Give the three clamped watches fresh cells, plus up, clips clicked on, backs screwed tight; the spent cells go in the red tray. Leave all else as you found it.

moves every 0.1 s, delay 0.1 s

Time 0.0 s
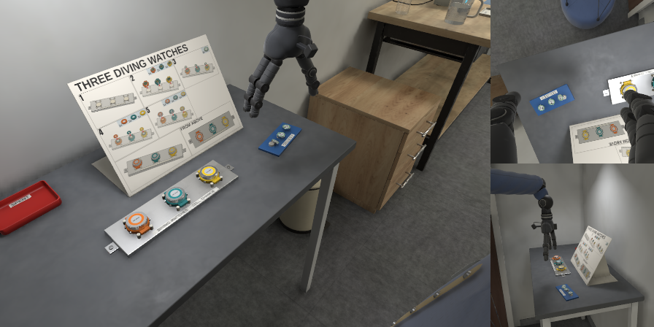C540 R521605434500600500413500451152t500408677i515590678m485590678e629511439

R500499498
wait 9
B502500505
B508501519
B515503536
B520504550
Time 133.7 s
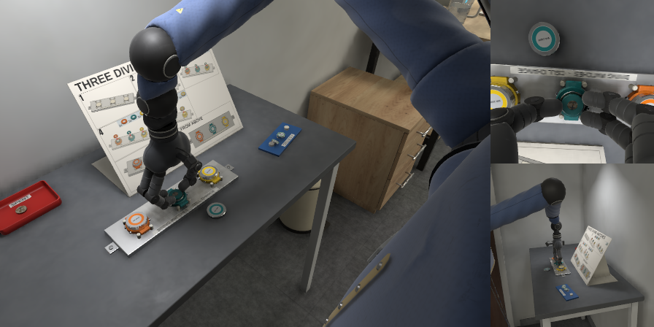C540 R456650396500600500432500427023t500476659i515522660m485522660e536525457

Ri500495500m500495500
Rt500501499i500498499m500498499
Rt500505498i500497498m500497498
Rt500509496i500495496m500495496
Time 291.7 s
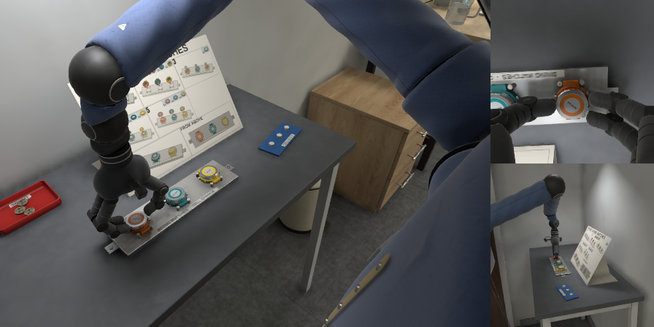C540 R437650376500600500436500423042t500466659i515531660m485531660e513519440

R500499498500453500500
R501499499500451500500
R500499499501451500500e499487492
R500499499501450500500
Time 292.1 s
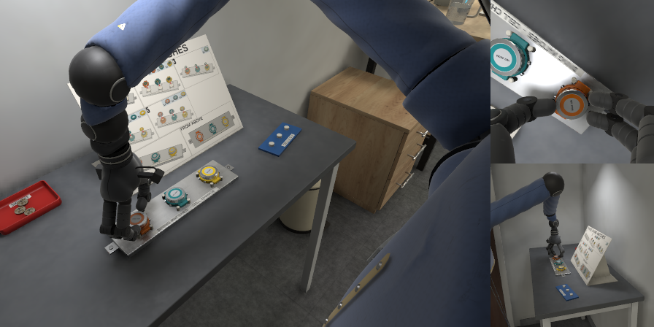C540 R437650376500600500501500400042t500467659i515531660m485531660e512514437

R500499498500449500500e500486490
R500499498500449500500
R500498499500450500500
R500498499500450500500e500487491
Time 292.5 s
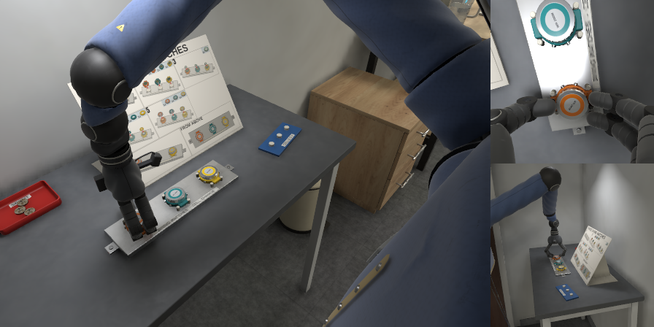C540 R437650375500600500570500428042t500467659i515531660m485531660e512508433

R500499499500450500500
R500499498500449501500e499486489
R500499499500450501500
R500499499500450500500
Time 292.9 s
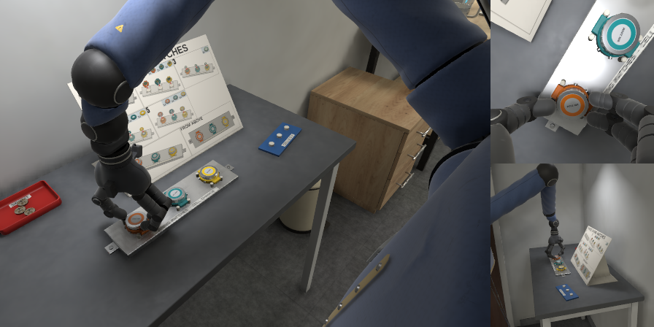C540 R437650376500600500600500495042t500467659i515531660m485531660e512501428

R500499499500451500500e499487488
R500498499500450500500
R501498498500453501500
R500499499500466501500
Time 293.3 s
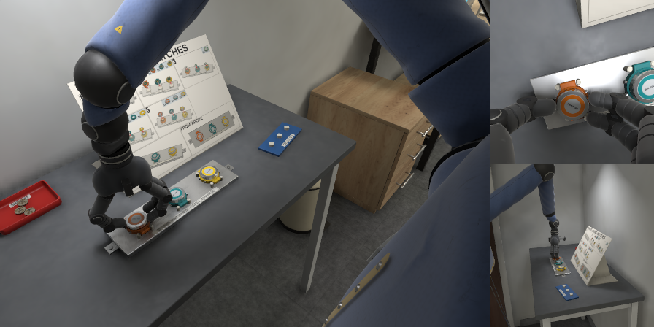C540 R437650376500600500577500563042t500467659i515531660m485531660e512495422

R500499499500478500500e499495493
R500498499500490500500
hold
hold
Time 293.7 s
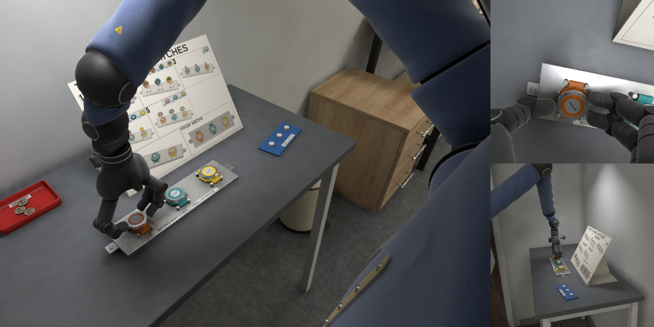C540 R437649376500600499557501582042t500467659i515531660m485531660e512493420

hold
Rt500506500i500495500m500495500
hold
Ri500495500
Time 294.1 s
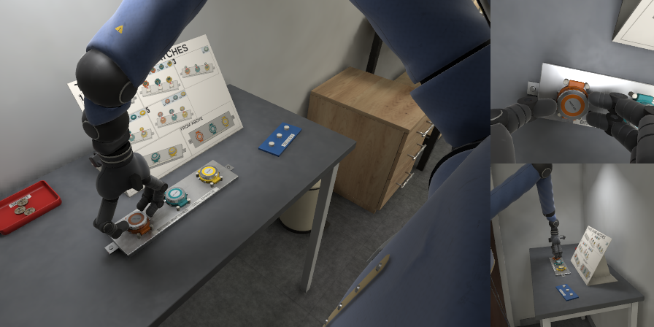C540 R437649376500600499557501582037t500469659i515529660m485529660e512493420

Rt500499500i500499500m500499500
Rt500503498i500497498m500497498
Rt500507496i500494497m500494497
R500500499501503500500t500509496i500493497m500493497
R500499499501514500500
R500499499500527500500t500510496i500492497m500492497
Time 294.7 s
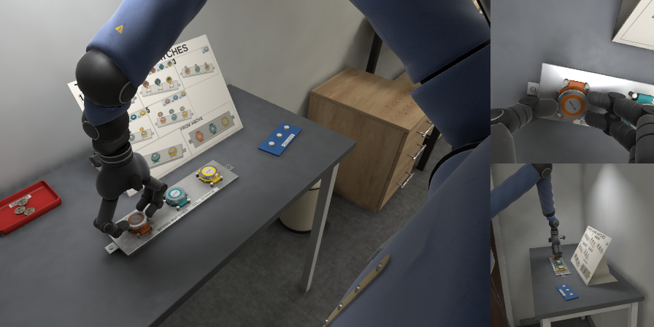C540 R437649376500600500561500580037t500469658i515529660m485529660e512494421

R500499499500539500500e500513513
R500499499500547500500
R500499499500550500500e499516514
R500499498500551500500
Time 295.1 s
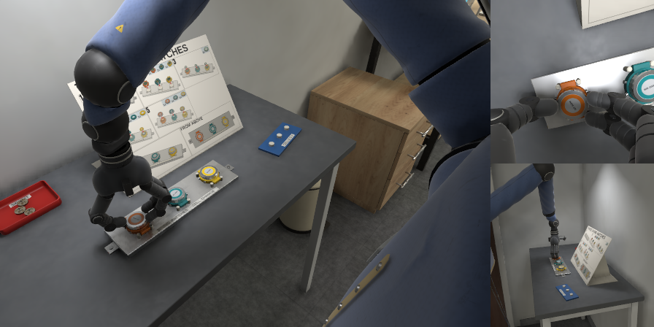C540 R437649376499600500595501532037t500469659i515529660m485529660e512500427

R500499498500551499500e499516513
R500499498500551500500
R500499498500551500500e500516512
R500499498500551500500
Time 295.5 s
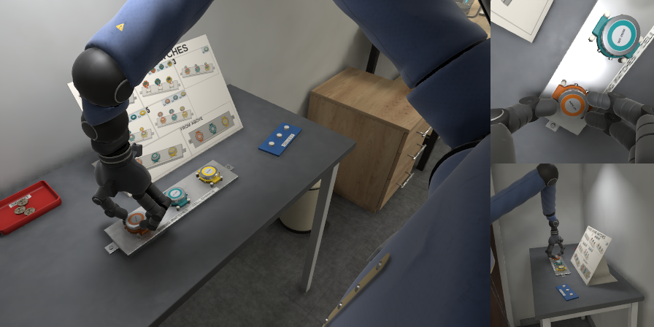C540 R437649376499600501591501458037t500469659i515529660m485529660e513506432

R500499498500550499500e499516511
R500499498499550500500
R500499498500550500500e500516510
R500499498500550500500
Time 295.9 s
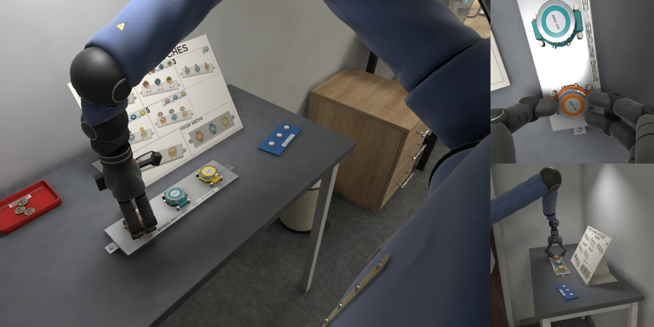C540 R437649376500600500538500408037t500469659i515529660m485529660e513512436

R500499498500551500500e499516509
R500499498499550500500
R500499498499550500500e500516509
R499499498500550500500
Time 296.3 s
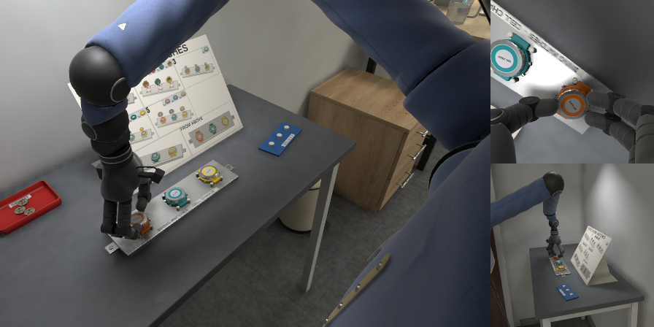C540 R437649376500600500465500406037t500469659i515528660m485529660e513519440

R499499498500550500500e500515508
R499499498499550500500
R499499498499550500500e501516508
R499499498500549500500
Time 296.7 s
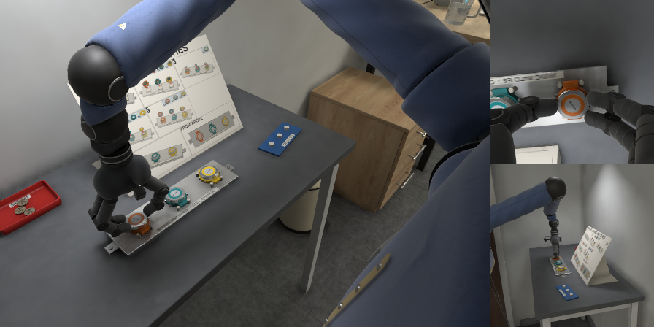C540 R437649376501600500411500455036t500469659i515528660m485528660e513524443

R499499498500546500500e501512507
R499499499500535501500
R499499499500523501500
R499499499500511500500
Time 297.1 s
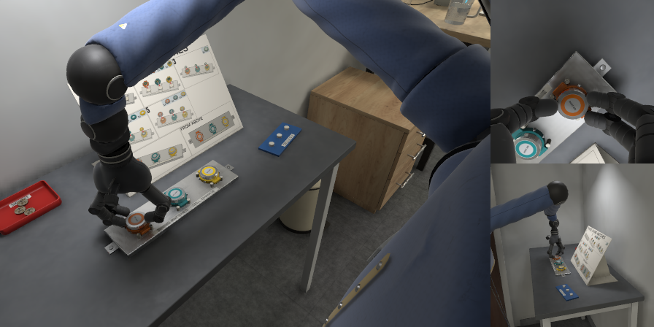C540 R437649376500600500401500513036t500469659i515528660m485528660e513528445

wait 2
Rt500507498i500494498m500494498
Rt500502499i500498499m500498499
Rt500499500i500501500m500501500
Rt500497500i500503500m500503500
hold
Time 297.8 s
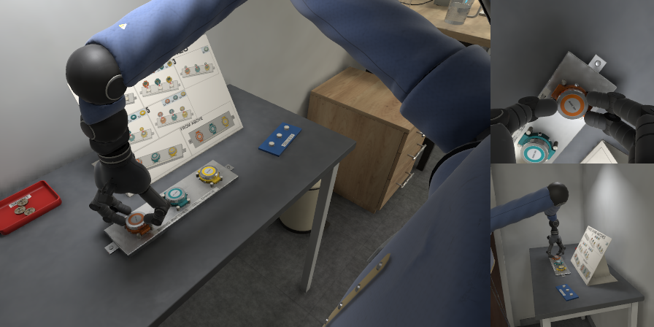C540 R437649376501600500402501519038t500468659i515529660m485529660e512529445

hold
Ri500502500m500502500
Rm500501500
R500499499500497500500t500501500
R500499498500486500500t500501500
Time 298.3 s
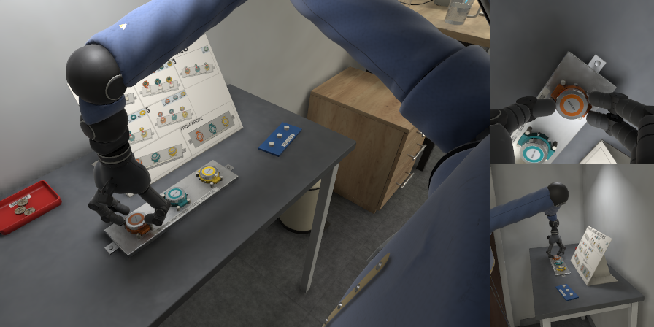C540 R437650376500600500402501518043t500466659i515532660m485532660e513529445

R500499498500474500500
R500498499500463500500e501490496
R500498499500456500500
R500499498500452501500e501486494
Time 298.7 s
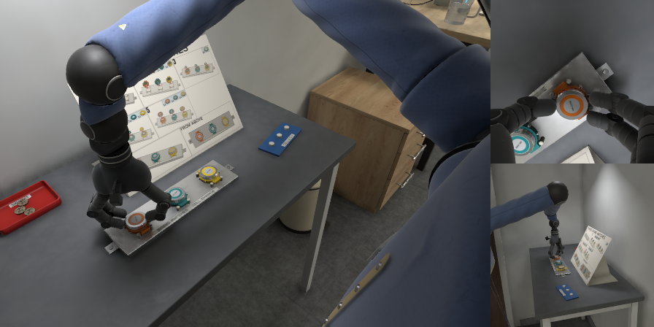C540 R437649376501600500403500475042t500467659i515532660m485532660e513525443

R500499498500450501500
R500498499501450500500
R501499499501449500500e499489493
R500499499500450500500
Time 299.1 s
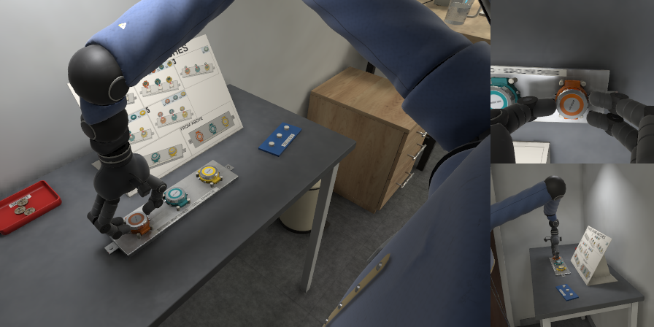C540 R437649376500600500445500417042t500467659i515532660m485532660e512519440

R500499498500449500500e500487493
R501499499500450500500
R500498499500450500500e500486491
R500499499500450500500
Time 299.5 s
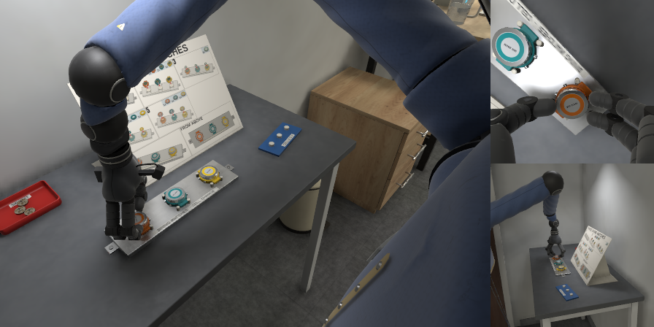C540 R437649376500600500526500403042t500467659i515532660m485532660e513513436

R500499498501450501500
R501499498500449500500e500487491
R501499499500449500500
R499498499500449500500e500486490
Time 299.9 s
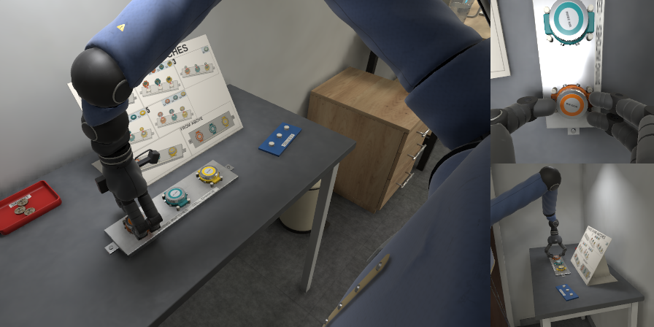C540 R437649376500600500585500447042t500467659i515532660m485532660e512507432

R500499498500449500500
R500498499500450501500e500486489
R500499499500451501500
R500499499500449500500
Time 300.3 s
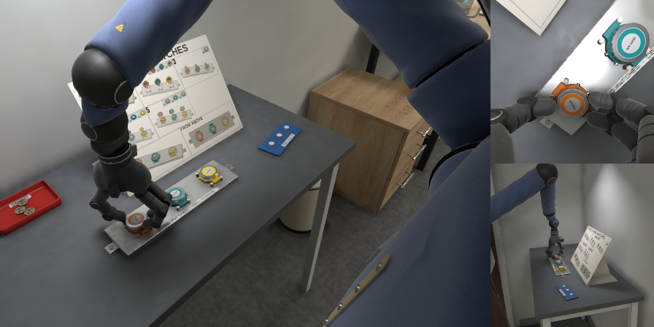C540 R437650376500600500600500509042t500467659i515532660m485532660e512500427

R500499498500449500500e498487487
R500499499500452500500
R500498499500463501500
R500499499500475501500
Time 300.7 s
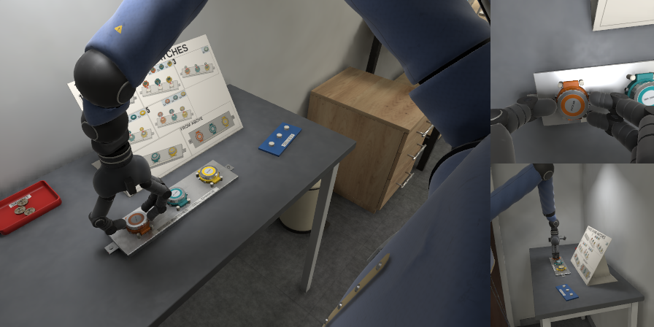C540 R437650376500600500569500573042t500467659i515532660m485532660e512495422

R500499499500488500500
hold
hold
hold
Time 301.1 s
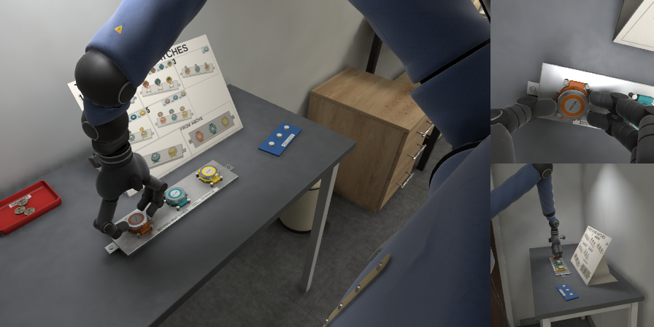C540 R437650376500600499557501582042t500467659i515532660m485532660e512494421

Rt500506500i500495500m500495500
hold
Ri500495500m500495500
Rt500499500i500498500m500499500
Rt500502498i500497498m500497498
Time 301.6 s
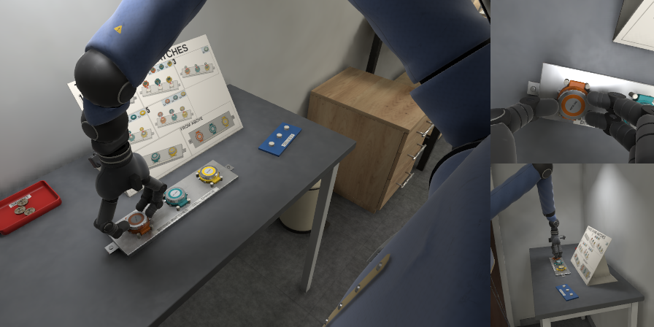C540 R437650376500600499557501582037t500469659i515528660m485529660e512494421

Rt500505497i500495497m500495497
Rt500507496i500494497m500494497
hold
R500499499501506500500t500508497m500493498
R500499499501518500500e499505504
R500499499500531500500
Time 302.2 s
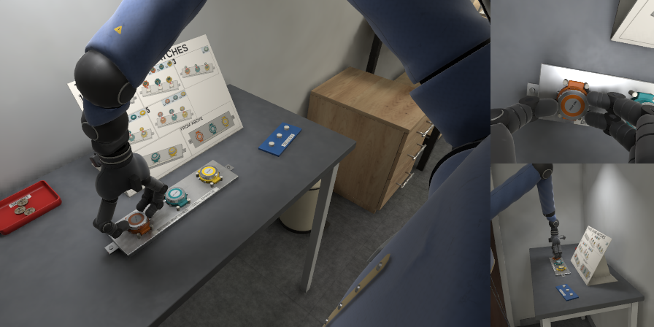C540 R437650376500600500566500575037t500469659i515528660m485529660e511495421

R500499499500542500500e501514513
R501499499500548500500
R501499498500550500500e500515513
R500499498500549500500
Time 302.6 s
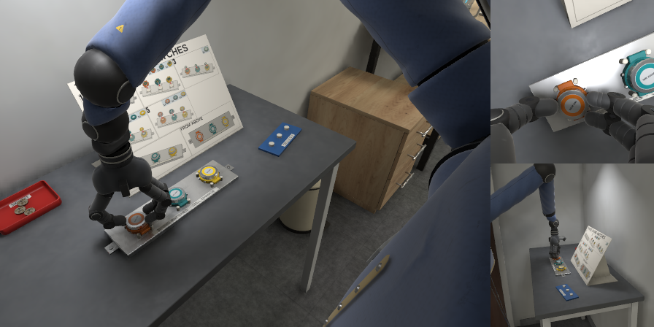C540 R437650376499600500598501518037t500469659i515528660m485528660e512500427

R500499498500550500500
R500499498500549500500e499516512
R500499498500549499500
R500499498500550499500e499516511
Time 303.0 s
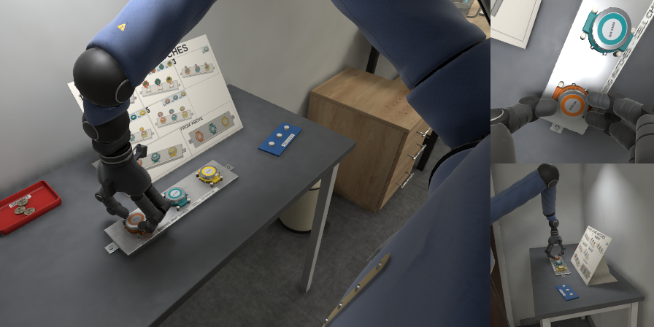C540 R437650376500600500585500447037t500469659i515528660m485529661e512507432

R500499498500550500500
R500499498500549500500e500516510
R500499498500550500500
R500499498500550500500e499516509
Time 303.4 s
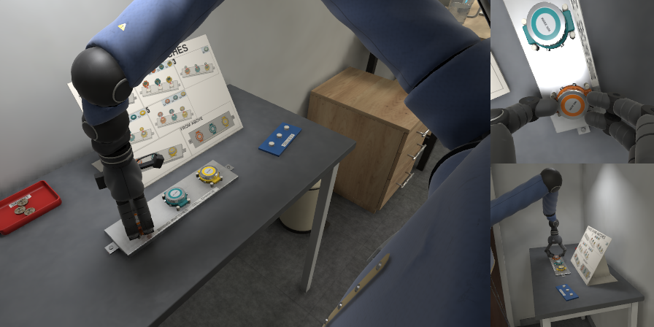C540 R437650376500600500528500404037t500469659i515528660m485528661e513513437

R500499498500550500500
R499499498499550500500e499516509
R499499498499550500500
R499499498500550500500e499516508
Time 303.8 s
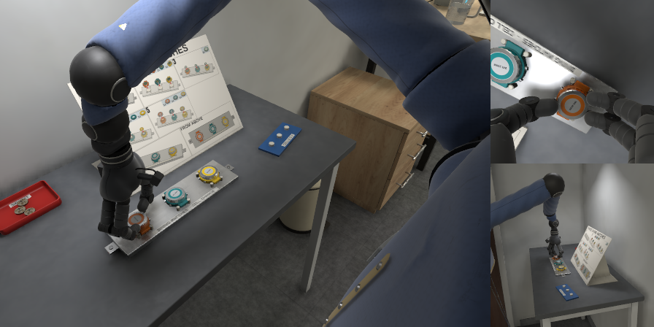C540 R437650376500600500455500411037t500469659i515528660m485528661e513519440

R499499498500549500500
R499499498500550500500e500515507
R499499498499550500500
R499499499499544500500e502511507
